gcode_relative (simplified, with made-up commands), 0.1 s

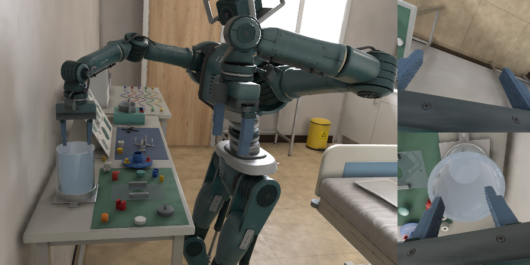R 559 21 178, 0 0 -100, 100 0 0, 59. L 279 473 327, 1 1 -100, -1 100 1, 110. Base. Camera 591 1067 544, -36 -88 -30, -93 35 8

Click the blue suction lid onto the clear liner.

T1 G91 G1 X-14.6 Y-12.4 Z3.0 A0.0 B-0.1 C-2.6 S58.9
